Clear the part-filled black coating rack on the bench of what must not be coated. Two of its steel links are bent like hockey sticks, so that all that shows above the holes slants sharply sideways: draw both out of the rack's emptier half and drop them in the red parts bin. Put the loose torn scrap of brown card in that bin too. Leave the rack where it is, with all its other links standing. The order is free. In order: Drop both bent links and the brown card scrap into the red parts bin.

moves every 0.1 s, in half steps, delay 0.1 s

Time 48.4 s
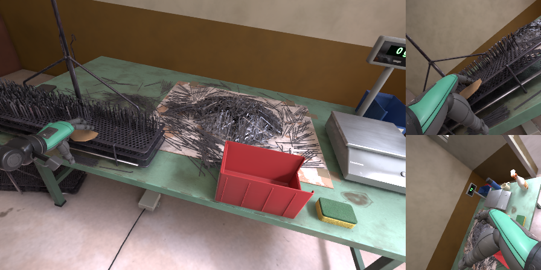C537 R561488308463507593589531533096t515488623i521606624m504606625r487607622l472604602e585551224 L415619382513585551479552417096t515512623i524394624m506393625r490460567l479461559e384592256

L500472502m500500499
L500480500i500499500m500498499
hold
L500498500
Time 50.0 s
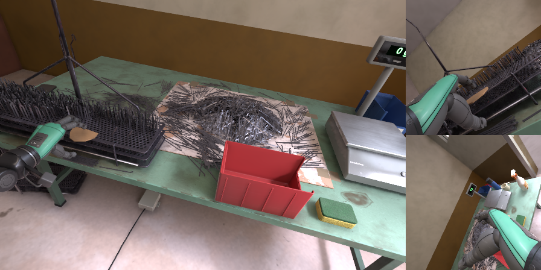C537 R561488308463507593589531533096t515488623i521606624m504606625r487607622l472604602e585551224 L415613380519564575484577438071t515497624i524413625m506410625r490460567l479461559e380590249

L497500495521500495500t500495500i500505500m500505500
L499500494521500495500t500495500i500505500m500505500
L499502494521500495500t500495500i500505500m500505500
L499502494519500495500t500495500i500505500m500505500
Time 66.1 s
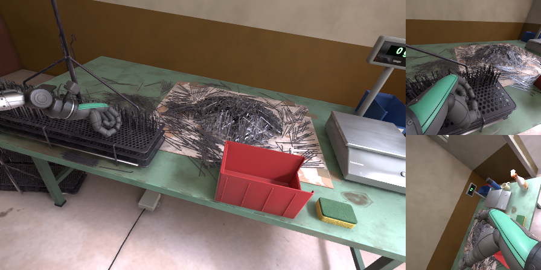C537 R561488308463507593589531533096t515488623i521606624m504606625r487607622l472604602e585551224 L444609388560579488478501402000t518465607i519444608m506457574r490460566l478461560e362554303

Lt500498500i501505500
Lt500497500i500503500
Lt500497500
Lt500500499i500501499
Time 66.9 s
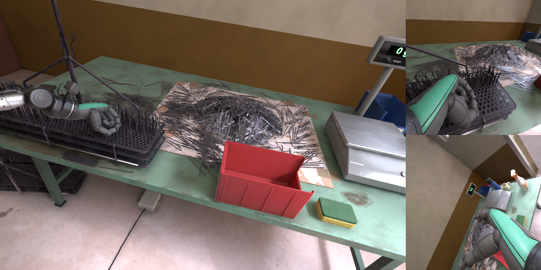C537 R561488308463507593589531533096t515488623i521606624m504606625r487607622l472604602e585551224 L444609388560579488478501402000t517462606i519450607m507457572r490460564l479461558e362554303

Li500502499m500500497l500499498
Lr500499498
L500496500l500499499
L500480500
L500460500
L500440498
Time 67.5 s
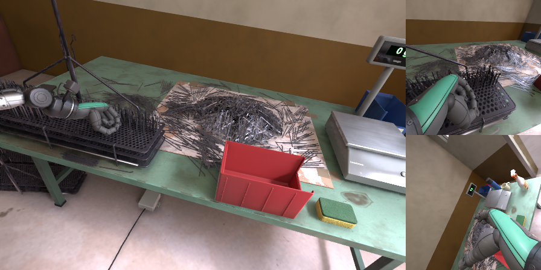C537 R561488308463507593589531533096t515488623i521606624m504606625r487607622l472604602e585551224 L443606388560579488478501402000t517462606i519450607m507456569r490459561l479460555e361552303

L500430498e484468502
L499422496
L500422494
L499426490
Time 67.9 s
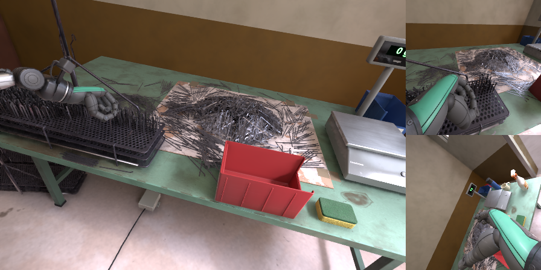C537 R561488308463507593589531533096t515488623i521606624m504606625r487607622l472604602e585551224 L443593388560579488478501402000t517462606i519450607m507456569r490459561l479460555e358547303

L497436488
L498462492
hold
L500498500
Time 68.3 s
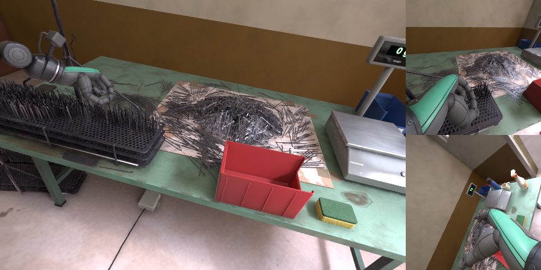C537 R561488308463507593589531533096t515488623i521606624m504606625r487607622l472604602e585551224 L443581386560579488478501402000t517462606i519450607m507456569r490459561l479460555e356543302

hold
hold
hold
L531496492502502500500
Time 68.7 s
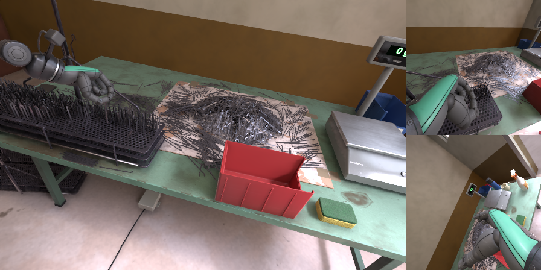C537 R561488308463507593589531533096t515488623i521606624m504606625r487607622l472604602e585551224 L443581386560579488478501402000t517462606i519450607m507456569r490459561l479460555e356543302

L564494484502504501500
L591492477502504501500
L605490474504504501500
L612492472e551518539
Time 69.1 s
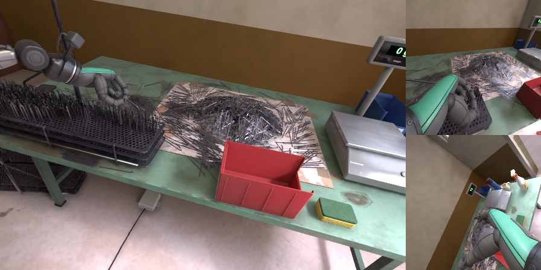C537 R561488308463507593589531533096t515488623i521606624m504606625r487607622l472604602e585550224 L460579382559580488475503403000t517462606i519450607m507456569r490459561l479460555e362546307

L612494472504502501500e560518541
L612496472502502501500e566520539
L612498472502504501500
L613496474504504501500
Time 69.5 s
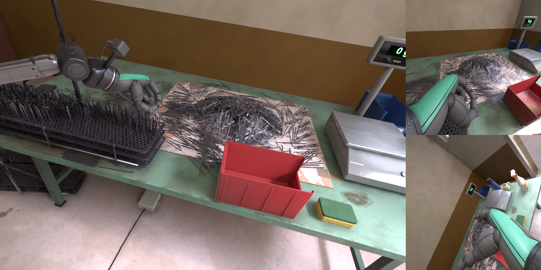C537 R561488308463507593589531533096t515488623i521606624m504606625r487607622l472604602e585550224 L481578377559580488474505404000t517462606i519450607m507456569r490459561l479460555e372549313

L612498472
L612496472502502501500
L612496472504502501500e591508525
L612496472504504501500e592502520
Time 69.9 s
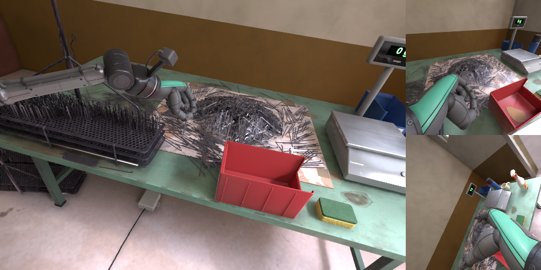C537 R561488308463507593589531533096t515488623i521606624m504606625r487607622l472604602e585550224 L508578371557581489471507404000t517462606i519450607m507456569r490459561l479460555e394554321

L611498472e596502513
L611496474502502501500e598500506
L612496472504502501500e601494501
L612500472504504501500e602492495
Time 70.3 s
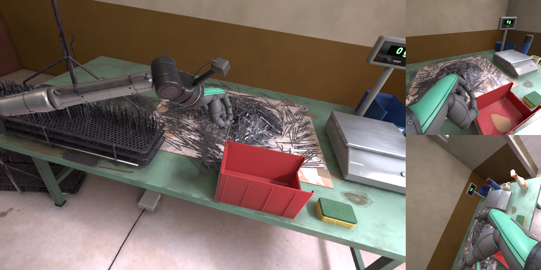C537 R561488308463507593589531533096t515488623i521606624m504606625r487607622l472604602e585550224 L528577366556582489469508405000t517462606i519450607m507456569r490459561l479460555e410554323

L607510473e599492485
L594534478502502500500e587500478
L576558483e571500478
L548582488502500500500e546494486
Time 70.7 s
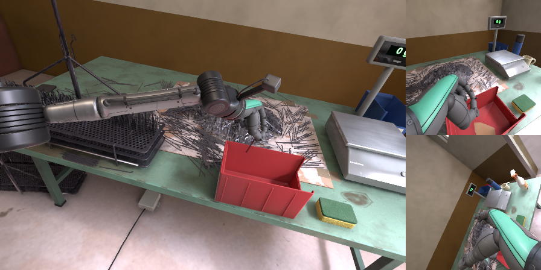C537 R561488308463507593589531533096t515488623i521606624m504606625r487607622l472604602e585550224 L550582360556582489467509406000t517462606i519450607m507456569r490459561l479460555e431552320

L526588496e527488493
L509590502e520498491
L504588501e520516482
L504574499
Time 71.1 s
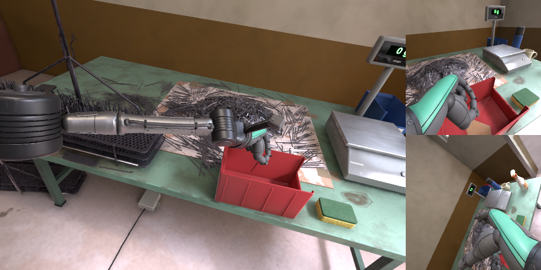C537 R561488308463507593589531533096t515488623i521606624m504606625r487607622l472604602e585550224 L556602359556582489467510406000t517462606i519450607m507456569r490459561l479460555e440552317

L504558499
L502532500
hold
L498500500
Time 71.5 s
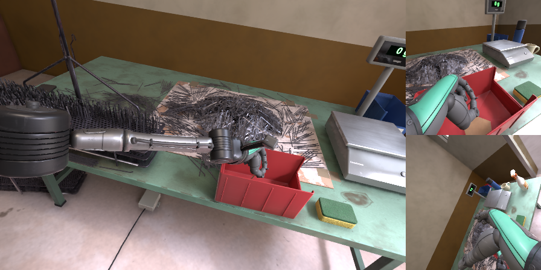C537 R561488308463507593589531533096t515488623i521606624m504606625r487607622l472604602e585550224 L556611359556582489467510406000t517462606i519450607m507456569r490459561l479460555e442555314

hold
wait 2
Lt501499500i500501500
Lt499500500i500501500
Lt500501500i500499500
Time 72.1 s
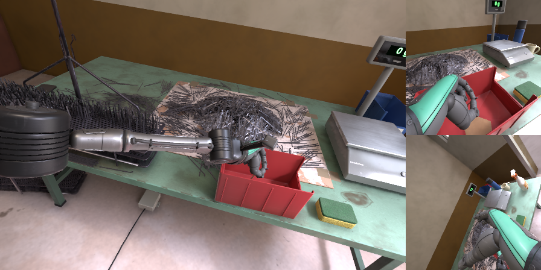C537 R561488308463507593589531533096t515488623i521606624m504606625r487607622l472604602e585551224 L556611359556582489467510406000t517462606i519450607m507456569r490459561l479460555e442556314

Lt500502500i500498500
Lt500503500i499497500
Lt500503500i499497500
Lt500506501i499490500m500500502r500500502l500500501
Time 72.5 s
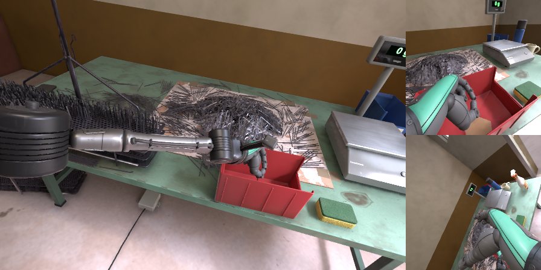C537 R561488308463507593589531533096t515488623i521606624m504606625r487607622l472604602e585551224 L556610359556582489467510406000t517464606i519448608m507456569r490459561l479460555e442556314

Lt500504500m500501503l500500502
Lt500501500m500501503r500501503
Lm500500502r500500502l500500502
Lm500499503r500500502
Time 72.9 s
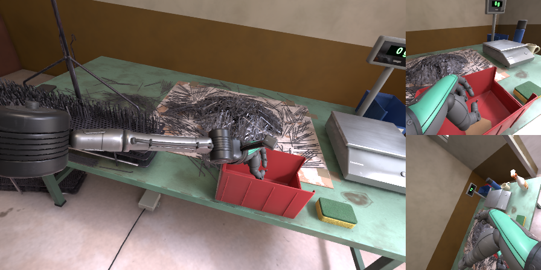C537 R561488308463507593589531533096t515488623i521606624m504606625r487607622l472604602e585551224 L556610359556582489467510406005t517469606i518438608m507457572r490460564l478460557e442556314

Lr500500502
Ll500501501
hold
hold
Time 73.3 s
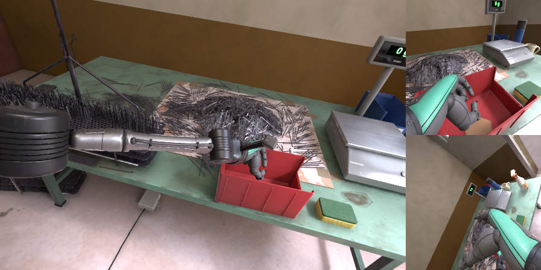C537 R561488308463507593589531533096t515488623i521606624m504606625r487607622l472604602e585551224 L556610359556582489467510406005t517468606i518438608m507456574r490460566l478460559e442556314

L498494500t501501500i500499500l501500501
L492472502t500506500i499494500l501500501
L483444504t499511501i498489500
L467420506t499511501i498489500e450470537
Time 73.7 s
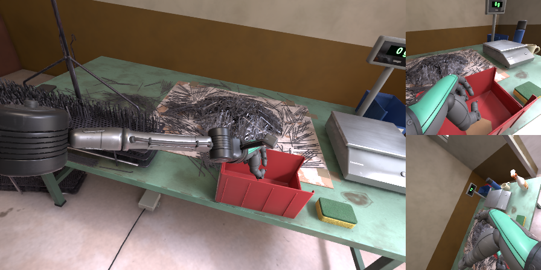C537 R561488308463507593589531533096t515488623i521606624m504606625r487607622l472604602e585551224 L555608359556582489467510406008t517469606i518436608m507456574r490460566l479461559e441555315

L451414510e434466541
L428430516498498500500t500503499e419474537
L408456521496498499500e405486530
L397478524496498499500e398494520
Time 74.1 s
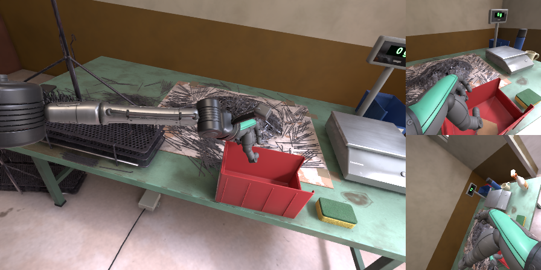C537 R561488308463507593589531534096t515488623i521606624m504606625r487607622l472604602e585551224 L546593362556582490468510406024t517480607i516426608m507456574r490460566l479461560e428550322

L391492525496498499500e398496511
L391496525496496499500e398494503
L391498525496496499500e400492496
L391498525496496499500e402488490
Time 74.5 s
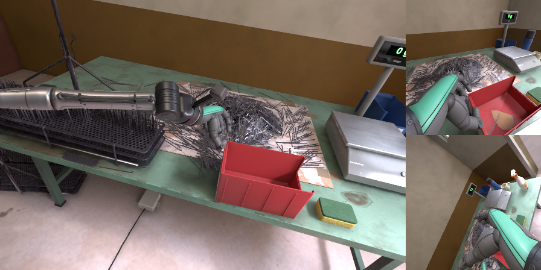C537 R561488308463507593589531534096t515488623i521606624m504606625r487607622l472604602e585551224 L521589367557581489471508405024t517480606i516425608m507456574r490460566l479461560e401548325

L391498525496496499500e405486485
L391496525496498499500e410482479
L391498525496498499500e416480476
L391496525496496499500e419476473
